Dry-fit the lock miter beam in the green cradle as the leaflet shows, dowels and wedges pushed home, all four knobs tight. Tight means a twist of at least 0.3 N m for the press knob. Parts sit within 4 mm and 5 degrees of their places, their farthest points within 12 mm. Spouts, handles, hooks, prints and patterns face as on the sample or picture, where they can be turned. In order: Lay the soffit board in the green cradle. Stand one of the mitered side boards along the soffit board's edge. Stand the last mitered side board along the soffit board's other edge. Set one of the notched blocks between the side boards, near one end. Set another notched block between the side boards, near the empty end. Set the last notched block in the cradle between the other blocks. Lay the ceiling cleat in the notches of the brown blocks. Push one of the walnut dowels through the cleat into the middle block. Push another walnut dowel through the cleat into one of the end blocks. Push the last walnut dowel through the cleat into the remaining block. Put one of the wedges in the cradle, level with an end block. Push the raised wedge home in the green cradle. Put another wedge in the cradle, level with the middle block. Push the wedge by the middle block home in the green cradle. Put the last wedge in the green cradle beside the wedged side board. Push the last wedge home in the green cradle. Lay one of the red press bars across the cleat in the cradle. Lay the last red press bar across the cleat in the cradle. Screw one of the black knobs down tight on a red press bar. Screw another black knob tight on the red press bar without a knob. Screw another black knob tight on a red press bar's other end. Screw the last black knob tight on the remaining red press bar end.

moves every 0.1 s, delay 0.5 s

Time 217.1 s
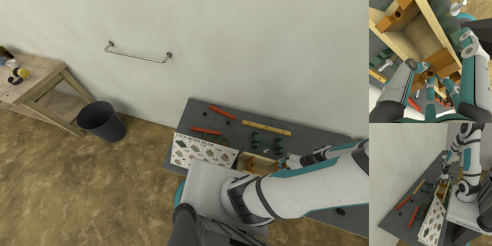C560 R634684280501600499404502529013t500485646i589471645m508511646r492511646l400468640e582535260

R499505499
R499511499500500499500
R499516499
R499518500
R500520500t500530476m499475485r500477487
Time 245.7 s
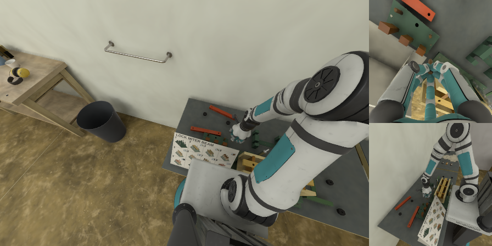C560 R582686326499600500582501442005t500490646i510497646m506508646r494509646l490497646e563534277

R537486467
R537487467
R538489467
R538492467
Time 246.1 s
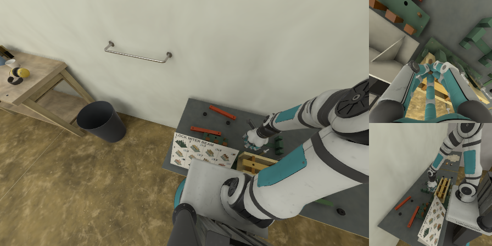C560 R599677311499600500582501442005t500490645i510497646m506508646r494509646l490497646e564531265

R538496466
R538501466
R534509470m479469466r521468465
R527520477
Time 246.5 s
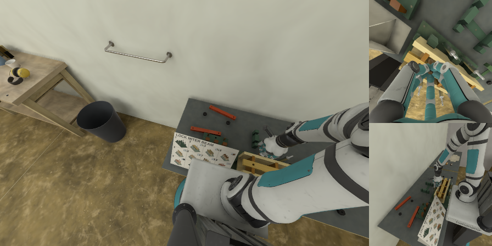C560 R614672297499600501582501442005t500490645i510497646m506508646r494509646l490497646e565530258

R518525485
R509522494
R502514498
hold
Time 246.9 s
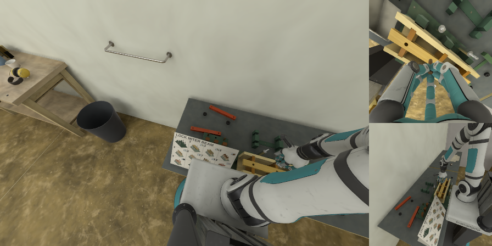C560 R628672285499600501582501442005t500490645i510497646m506508646r494509646l490497646e571531256

hold
hold
hold
R500500500
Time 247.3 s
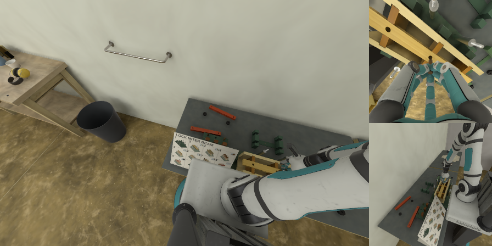C560 R634681279499600500582501442005t500490646i510497646m506508646r494508646l490497646e581535259

R499500501
hold
hold
hold
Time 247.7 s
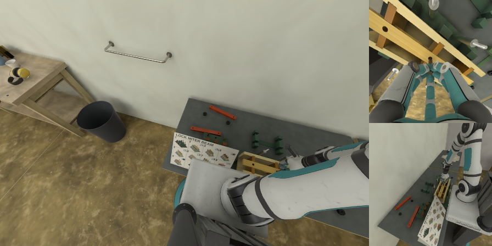C560 R634682279500600500582500442005t500490646i510497646m506508646r494508646l490497646e581535259

R500501499
R500503499
R499504500
R499504500
R499504500
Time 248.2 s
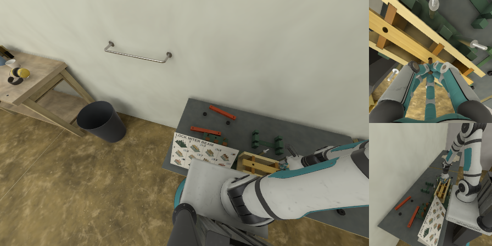C560 R634682280500600500582500442005t500490646i510497646m506508646r494508646l490497646e581535259

R500504499
R500505499
R500506499
R500507500
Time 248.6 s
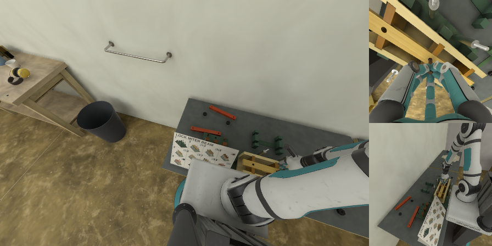C560 R634683280500600500582500442005t500490646i510497646m506508646r494508646l490497646e582535259

R499508500
R499508500
R500508499
R500508499
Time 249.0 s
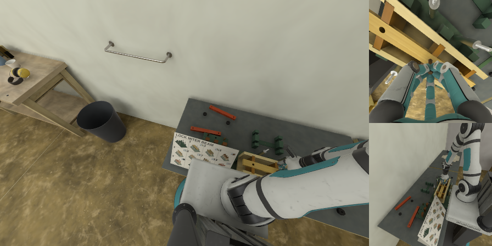C560 R634685280500600500582500442005t500490645i510497646m506508646r494508646l490497646e584536260

R500508499
R499508500
R500509500
R500509500
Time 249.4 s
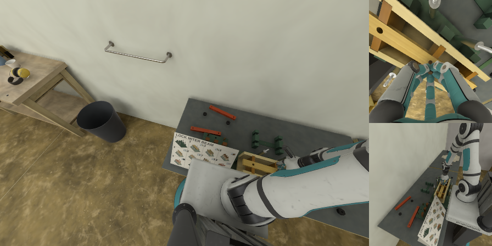C560 R634687280500600500582500442005t500490645i510497646m506508646r494508646l490497646e586537261

R500508499
R499508499
R499508500
R500508500
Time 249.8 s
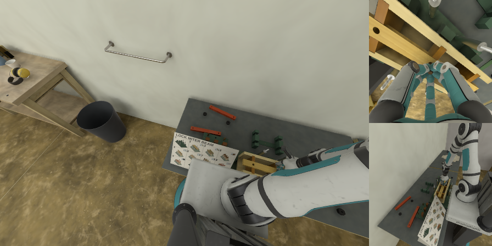C560 R634690280500600500582500442005t500490645i510497646m506508646r494508646l490497646e588538262

R500508500t500527479i462511463r520467464l538511464
R500508499
R499510499
R499512500t500527478i463513463m478470465r523470464l538513463
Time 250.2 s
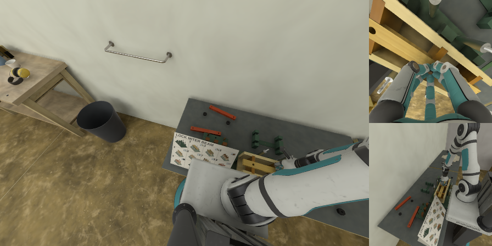C560 R634692280500600500582500442005t500490645i510497646m506508646r494508646l490497646e590539262

R499514500
R500516500500500501500
R501500500500500500500
hold
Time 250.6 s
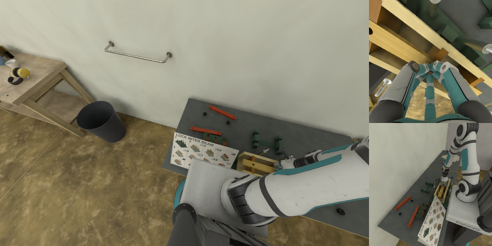C560 R635693280500600500582500442004t500490645i509496646m506508645r493508646l490497646e592540263

hold
hold
R500501500
hold
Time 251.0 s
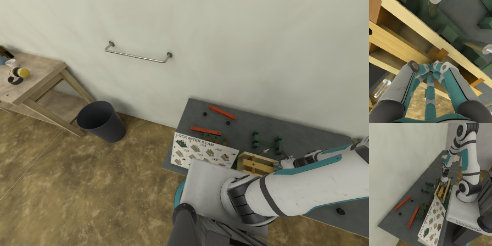C560 R634693280500600500582500442005t500490645i509497646m506509645r494509645l490497646e591540263

R500500500
hold
hold
hold
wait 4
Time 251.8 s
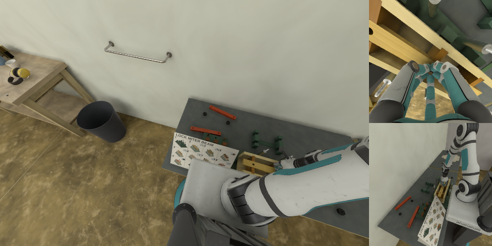C560 R634693280500600500582500442005t500490645i510497646m506509645r494509645l490497646e591540263

Ri464513463m479469465r522469464
Rt500514491i480508485m488482485r512482485l521507485
Rt500499500i501501500m501500500r499500500l500501500
Ri501500500m501500500r498500500l499500500
Rt500499500i501500500m502500500r498500500l499500500
R500500500t500499499i501500499m501500499r499500499l499500499
Rt500499499m501500499
Rt500495499i504499499m503504499r497504499l496499499
Rt500492501i507498500m505506500r496506500l493498500
Ri506498501m504505501r496506501l493497500
Rt500497502r497503502l496498501
R499494499t500499501i502499501r499502501l498499501
